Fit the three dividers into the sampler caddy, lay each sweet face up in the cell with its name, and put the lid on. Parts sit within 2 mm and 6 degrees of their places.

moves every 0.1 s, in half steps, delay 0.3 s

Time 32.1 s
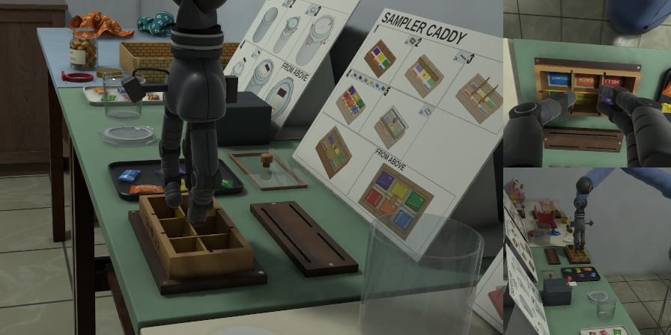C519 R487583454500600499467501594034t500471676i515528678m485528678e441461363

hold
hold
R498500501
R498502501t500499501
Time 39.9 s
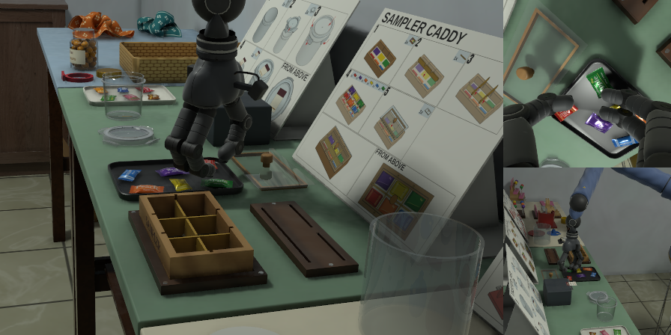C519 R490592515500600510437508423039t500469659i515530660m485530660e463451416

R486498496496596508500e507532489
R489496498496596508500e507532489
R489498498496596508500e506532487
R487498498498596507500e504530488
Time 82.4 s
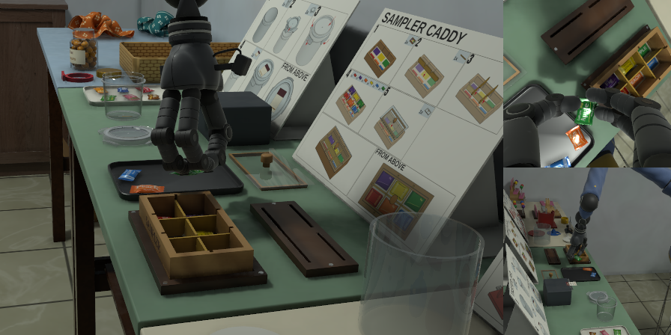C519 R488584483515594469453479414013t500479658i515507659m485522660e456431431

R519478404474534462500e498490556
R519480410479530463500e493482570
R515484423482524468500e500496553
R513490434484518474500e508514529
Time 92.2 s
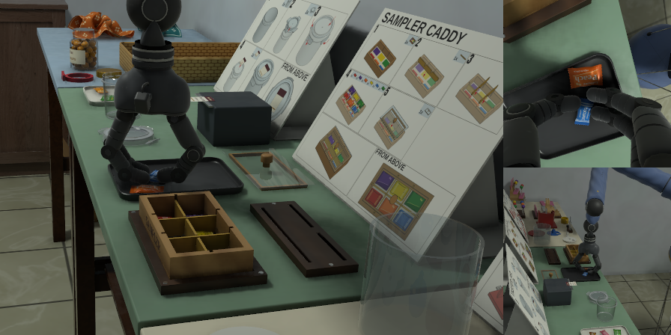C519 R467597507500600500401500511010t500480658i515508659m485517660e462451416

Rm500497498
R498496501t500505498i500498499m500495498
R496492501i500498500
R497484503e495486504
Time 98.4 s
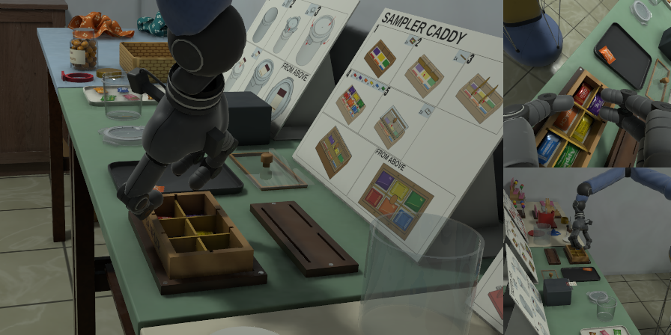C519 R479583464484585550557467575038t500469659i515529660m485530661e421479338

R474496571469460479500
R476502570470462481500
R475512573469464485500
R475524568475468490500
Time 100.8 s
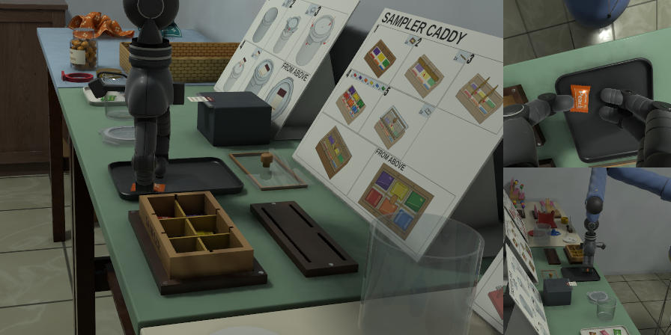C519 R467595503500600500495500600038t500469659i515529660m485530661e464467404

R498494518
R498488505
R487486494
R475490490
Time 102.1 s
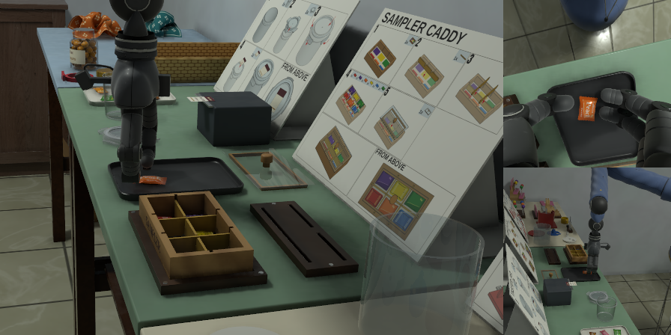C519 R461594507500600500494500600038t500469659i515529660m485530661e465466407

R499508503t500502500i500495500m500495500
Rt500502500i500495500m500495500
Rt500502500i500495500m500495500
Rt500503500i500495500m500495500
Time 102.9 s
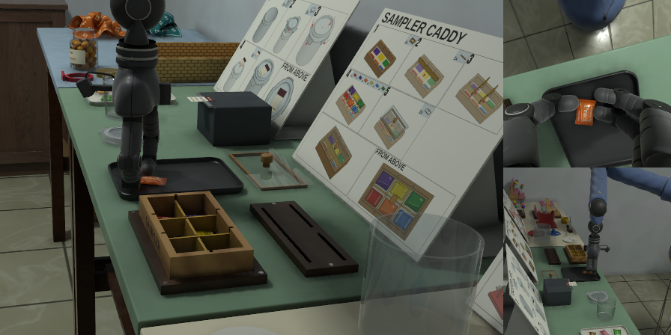C519 R462597507500600500497500600021t500476659i515519660m485520660e465468408

Ri500495500
Ri500495500
Rt500502500i500498500
Rt500505498i500500499m500498499
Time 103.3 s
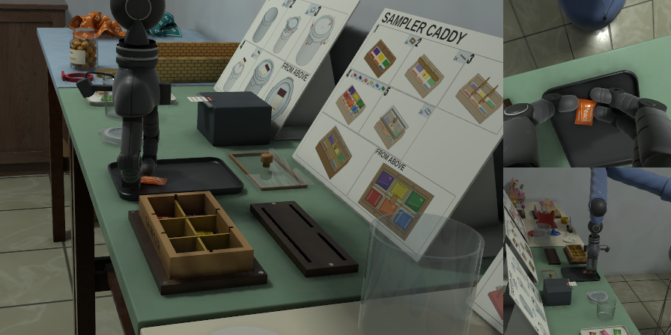C519 R462597507500600500497500600019t500476659i515513660m485521660e465468408

Rt500507498i500499499m500496499
Rt500504498
Ri500498499
Rt500504498m500495498
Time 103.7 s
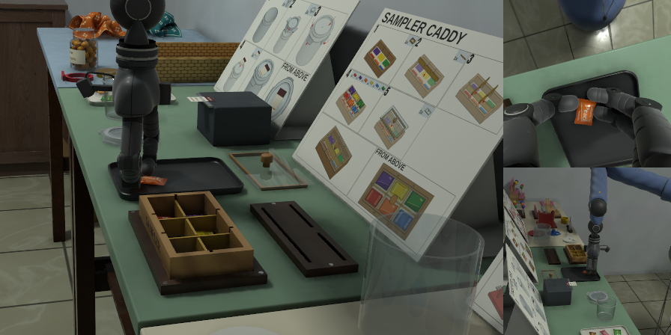C519 R462597507500600500497500600015t500477659i515509660m485521660e465468408

Rt500503499
hold
hold
R499496503
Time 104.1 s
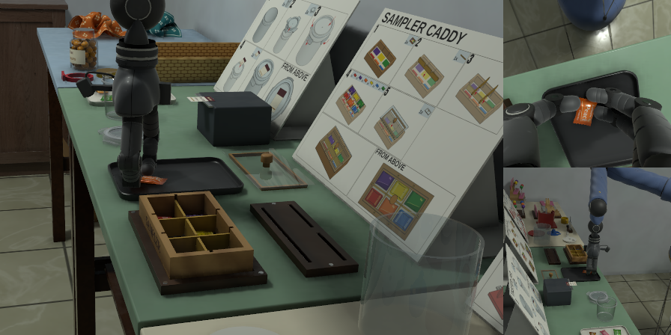C519 R462597507500600500497500600013t500479658i515508659m485521660e465468408

R499492503
R498486501
R499478498500502500500
R505472483505508502500
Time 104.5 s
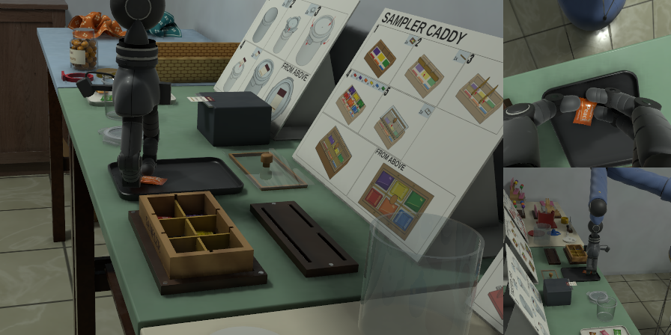C519 R462596507500600500497500600013t500479658i515508659m485521660e465467408

R510468469513514506500e470496415
R516468454520522510500e454496382
R519470447526530514500e441514364
R519474447529534517500e433538352
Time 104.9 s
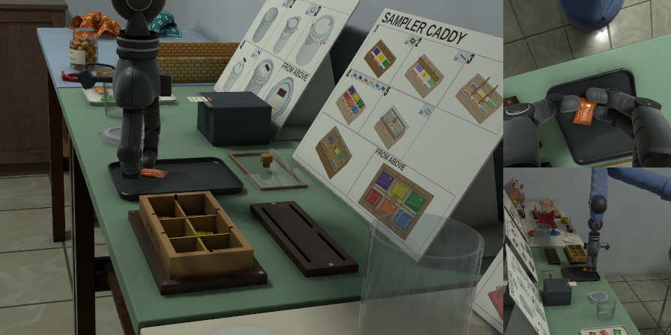C519 R462593506499600501500499600013t500479659i515508659m485521660e464466404

R519476445531536521500e425552354
R522474443529536524500e421552365
R524474441531536527500e416556377
R524472434533538533500e409562379
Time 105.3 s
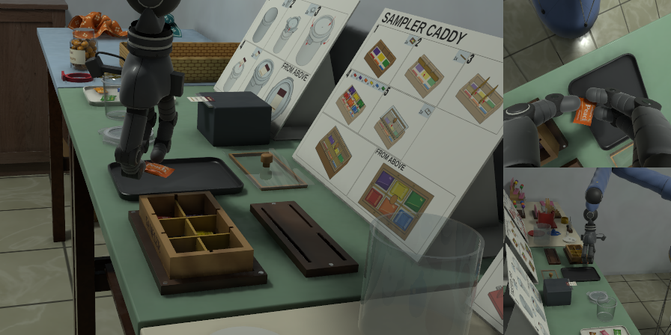C519 R466587496492598520521482596013t500479659i515507659m485521660e452468377

R528468424535544541500e401566387
R530468415539546550500e398570396
R534468410540544558500e408574414
R534472410538540561500e423568432
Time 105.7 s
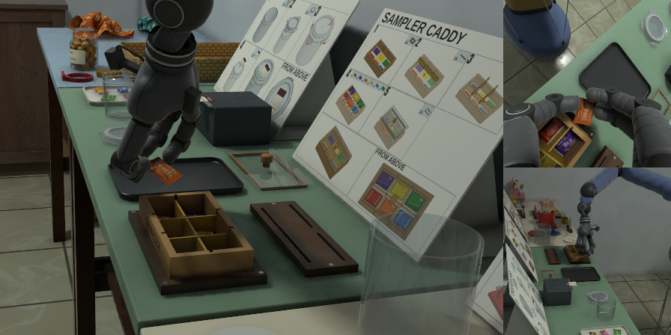C519 R471581483482588545551469580013t500479659i515507659m485521660e435479351

R531488419531530553500
R524502434522520539500
R516514461512510521500
R507520478
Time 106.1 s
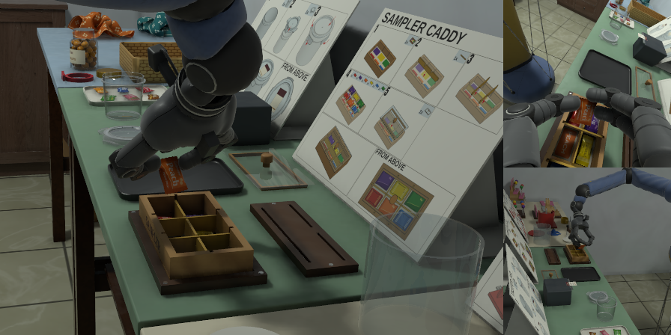C519 R478574464471561573584479550013t500479659i515507659m485521660e415493332

R502512493501500502500
hold
hold
hold
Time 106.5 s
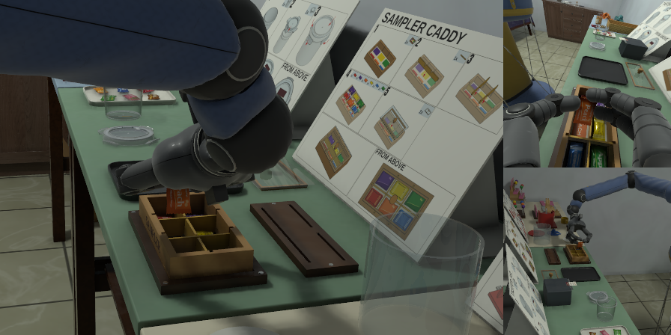C519 R482576454469548582591490540013t500479659i515507659m485521660e411499329

hold
hold
R499498503
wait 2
R497498503
R497506503495502498500
R498516501490504495500
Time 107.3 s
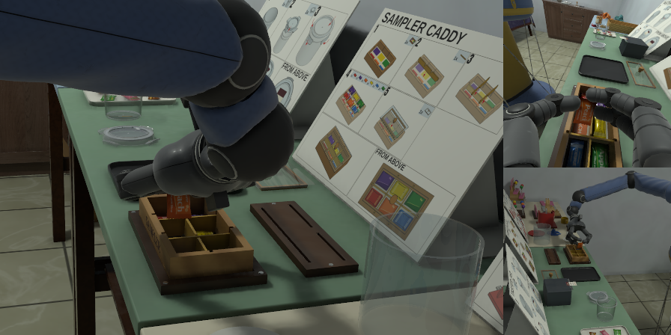C519 R482577454468548582591491540013t500479659i515507659m485521660e411499329

R497522499490504495500
R497526499492502494500
R499526498
R502522499e506502506
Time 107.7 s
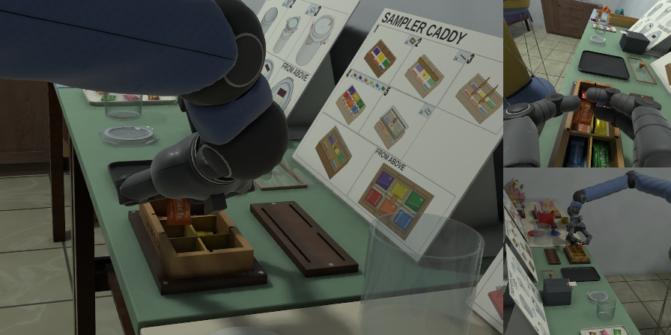C519 R482580454471552580591491539013t500479659i515507659m485521660e411499329

R502516499
R498510501
R496504501
hold
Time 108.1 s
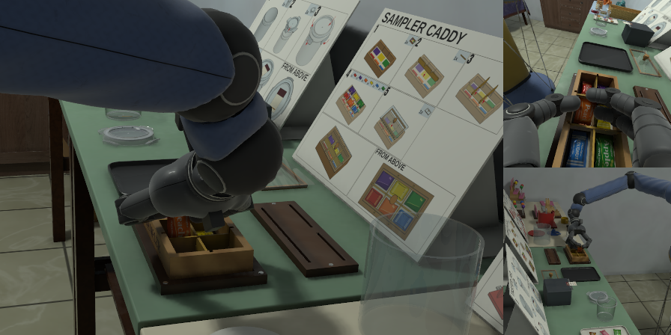C519 R483585453472554579591490539013t500479659i515507659m485521660e411500329

hold
R498498501t500502500
R498500501t500501500m500498499
Rt500499500i500501500m500501500
Rt500498499i500503500m500503500
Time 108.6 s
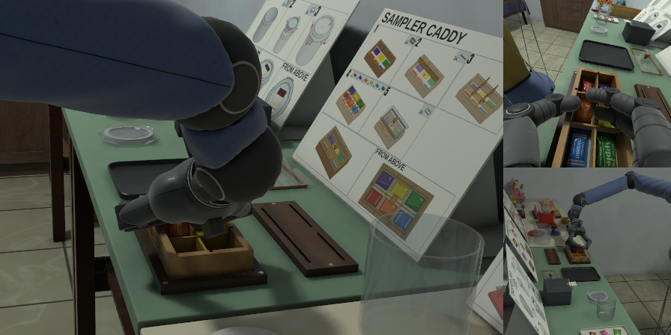C519 R482587453472554579591490539013t500479659i515507659m485521660e412500329

R499494503t500496499i500504500m500504500
R499490503t500495500i500505500m500505500
R499482503t500490502i500517501m500510500
R499478503499498498500t500494501i500517501m500507500
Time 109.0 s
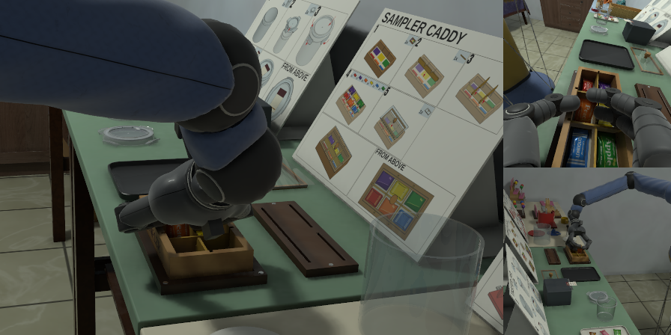C519 R482587453472554579591490539015t500478659i515508659m485522660e412500329

R503478503496490482500i500514501m500502500
R508480506492478465500t500500499
R516476509486462448500e535438526
R519474512479450435500e542424536
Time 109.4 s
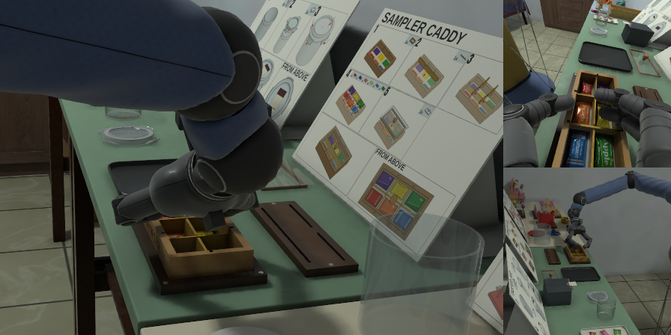C519 R483585453472554579591490539032t500470660i515519659m485529660e411499329

R522470515477440430500e548414545
R522468514474432433500e550410550
R524470513472426438500e553408560
R521472512472426444500e551414567
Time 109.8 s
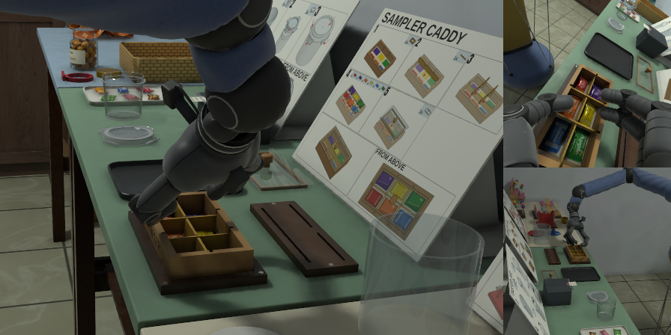C519 R486581454476571567570465562038t500469659i515529660m485530660e417488333

R519472510474434456500e544418565
R514478510475444466500
R512484509479456478500
R506488506484470484500
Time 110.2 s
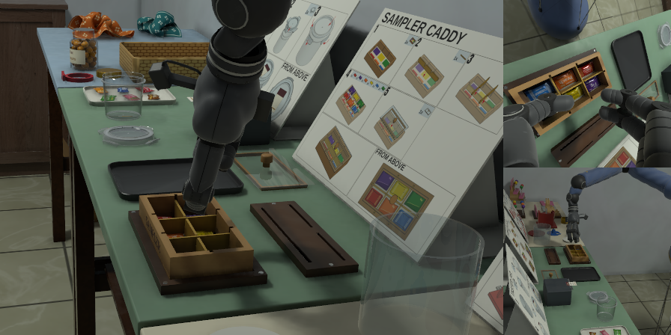C519 R491576455484588545517458589038t500469659i515529660m485529660e427469345

R504494505493484492500
R499496503
hold
hold
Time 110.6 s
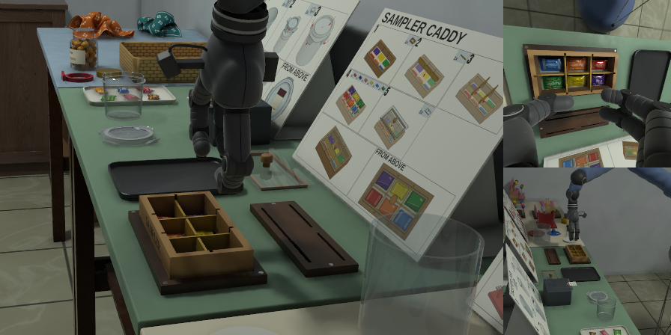C519 R495572456492597524471474592038t500469659i515529660m485529660e433457355

hold
Rt500493507i500508507m500507506
Rt500477517i500526517m500526517
Rt500457519i500547518m500547518
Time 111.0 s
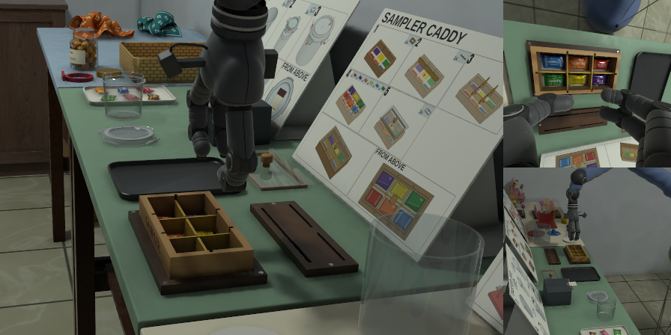C519 R495572456492597523468475592038t500469659i515529660m485529660e433457356

Rt500451510i500550509m500550509
Rt500469502i500533501
Rt500482497i500515498m500515498
hold
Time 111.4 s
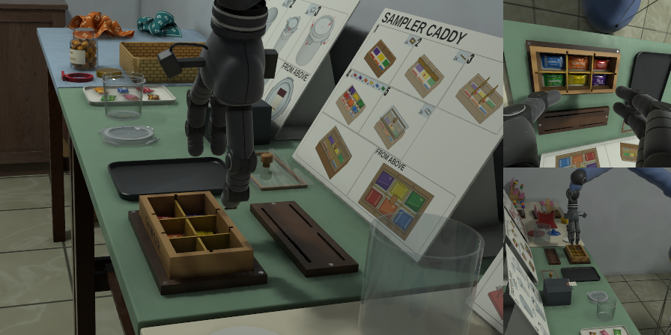C519 R495572456492597523468475592109t500435679i515567679m485567680e433457356

hold
R491498518i500501500
R483502536
R475504555497500499500
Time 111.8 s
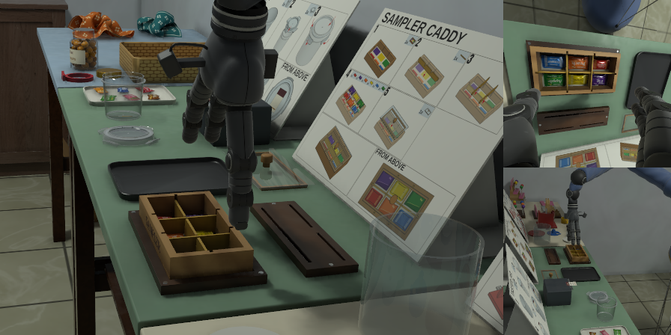C519 R495572456492597523468475592152t500410677i515590678m485590678e433457356

R471504569e529498534
R465506582e534498541
R461508588e537506544
R460510586e535506545
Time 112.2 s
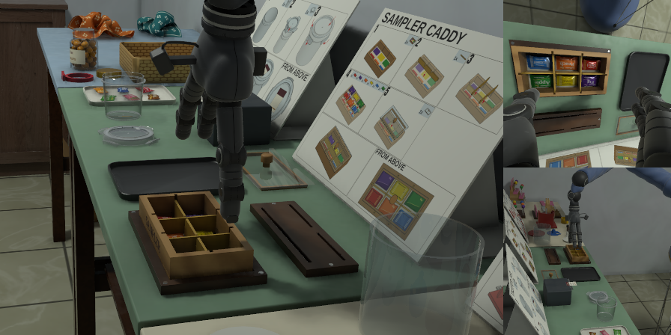C519 R491573465492597523469476592152t500408677i515591678m485590678e436457359

R465510580e533506546
R473520561e529518534
R482532540
R491536518
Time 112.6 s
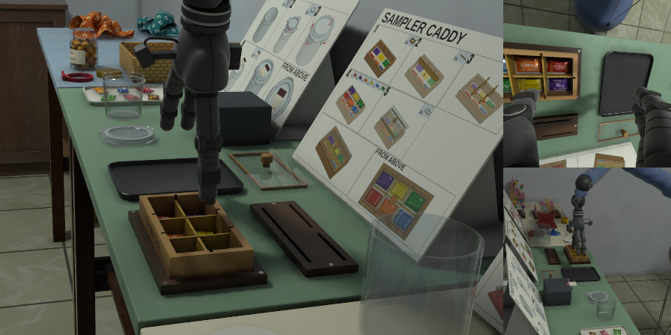C519 R484575483493597522469477592152t500408677i515591678m485590678e444456369

R496530506
R498518501
R498508501
hold
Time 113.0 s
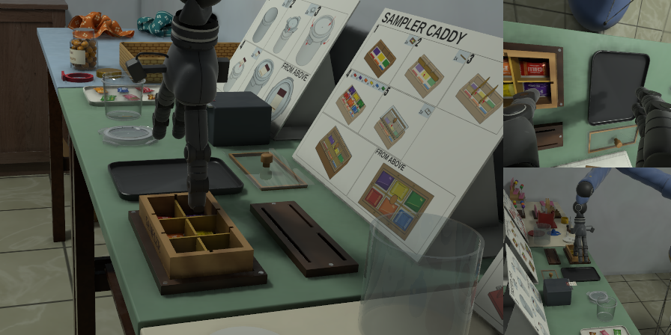C519 R481582490492597522469476592152t500408677i515591678m485590678e449460375

hold
R499498503
hold
hold
hold
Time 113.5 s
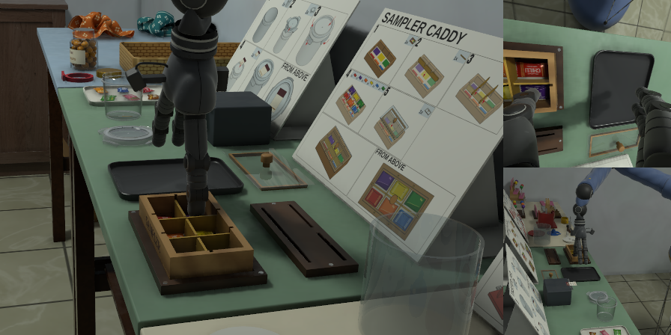C519 R481585490492597523468476592152t500408677i515591678m485590678e449462375

R499500503
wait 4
R496498501
hold
R498498501
hold
hold
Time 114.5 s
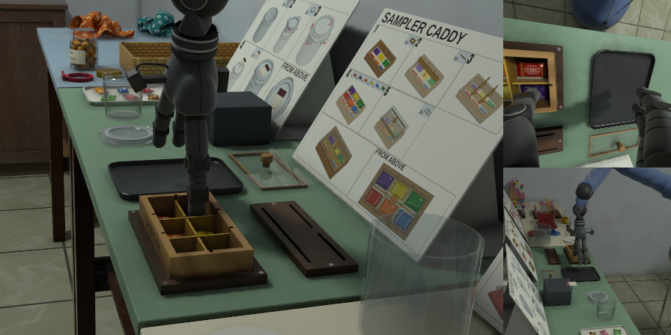C519 R481585490493597522468476592152t500408676i515591678m485590678e450462375

hold
R496498501
R496498499
R496498499
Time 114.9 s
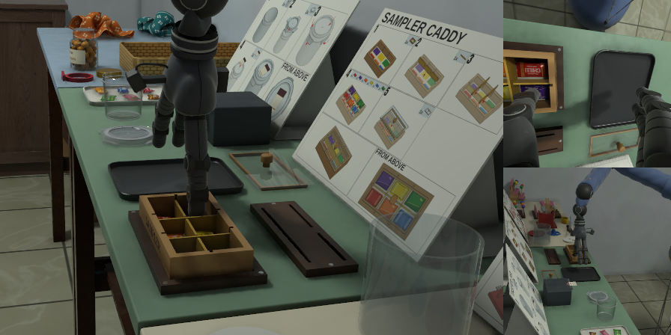C519 R481585490493597522468476592152t500408676i515591678m485590678e450462375

R496496501
R499494503
R498488501
R499474498
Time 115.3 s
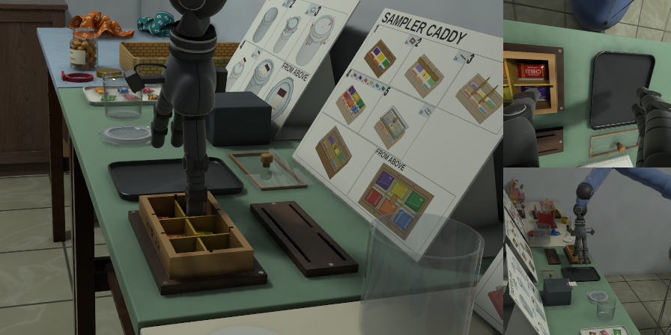C519 R480585489493597522468476592152t500408676i515591678m485590678e449462375

R502462489
R512468462e476482473
R523484433e466488457
R530496415
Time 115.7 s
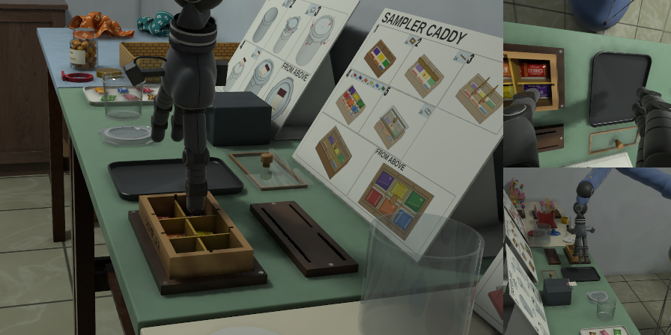C519 R480581489493597523468476592152t500408676i515591678m485590678e449461374

R532498410
R527504420
R521512440
R510524467e494512489
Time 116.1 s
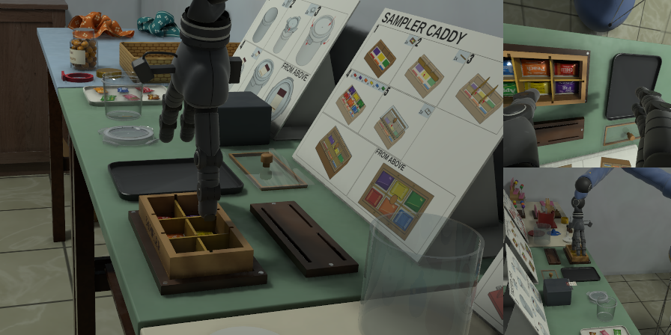C519 R486579474492597523468476592152t500408677i515591678m485590678e442459365

R503528490
R498520501
R499510503
hold
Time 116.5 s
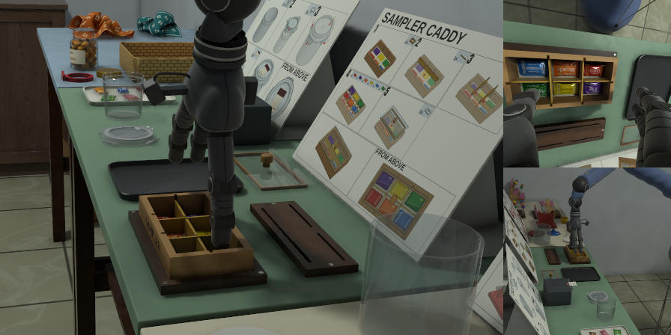C519 R490583462492597523468476592152t500408677i515591678m485590678e437461358

hold
hold
R496498501
R496498499
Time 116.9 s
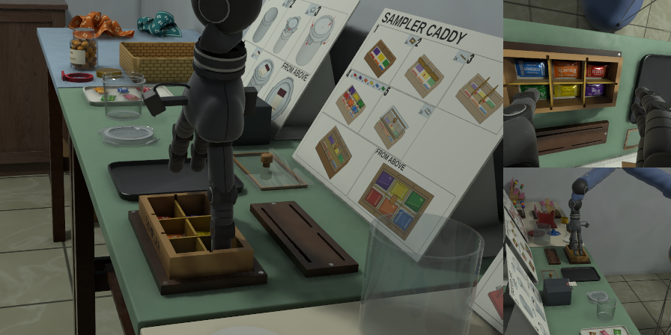C519 R490585462492597522468477592152t500408676i515591678m485590678e438462359

hold
R498496501
R498492501
R499486503
R497472503
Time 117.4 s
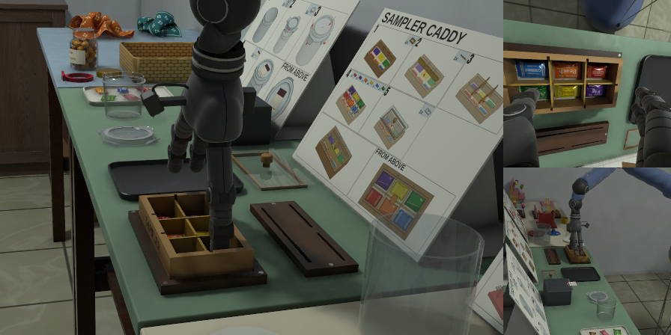C519 R490585462493597522468477592152t500408676i515591678m485590678e437462358

R498456501
R509450488
R519452476
R524464472e490484497
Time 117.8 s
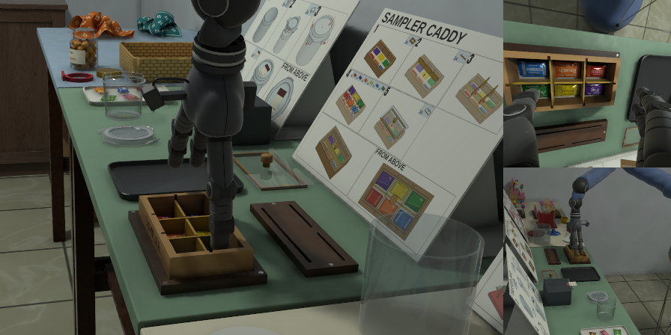C519 R490582462493597523468476592152t500408676i515591678m485590678e437461358

R519480476e493486498
R512492487e498496501
Re502506499
hold
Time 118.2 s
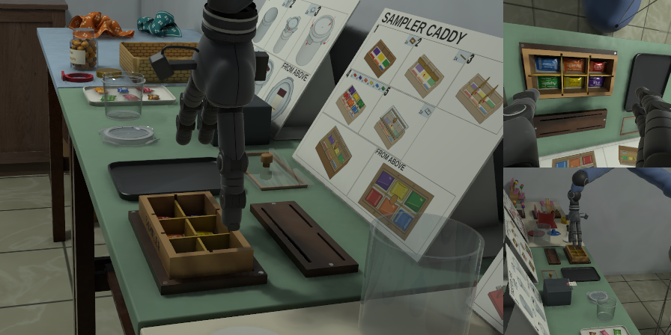C519 R493573458492597523468476592152t500408677i515591678m485590678e434457356

hold
R500498517499490496500t500504500i500496500m500496500
R504500537498478494500t500512500i500488500m500488500
R512504559497466492500t500512500i500488500m500488500
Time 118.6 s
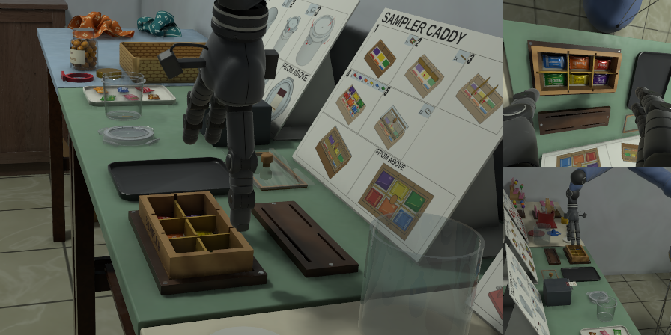C519 R495572456492597523468476592152t500408677i515591678m485590678e433456356

R516506575496458489500t500510500i500489500m500489500e548482570
R519506589495448487500t500507500i500489500m500489500e555476589
R520506599495440485500t500506500i500489500m500489500e557478601
R522508605495438485500t500506500i500489500m500489500e557482609
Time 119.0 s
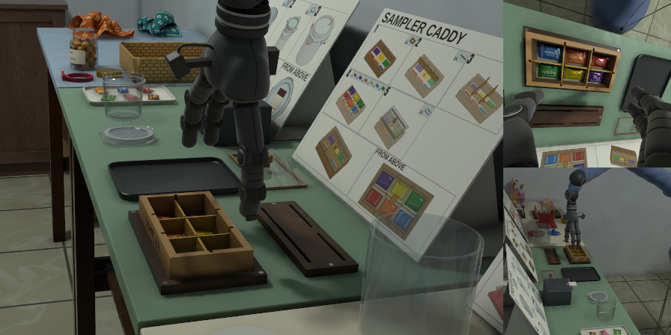C519 R497573463492598521454478586138t500419677i515580678m485579679e438455362

R521508603495438487500t500507500i500489500m500489500e552484613
R521508603493438487500t500507500i500489500m500489500e546480618
R522510605493438487500t500508500i500489500m500489500e541484623
R522508605494436489500t500508500i500489500m500489500e536486625
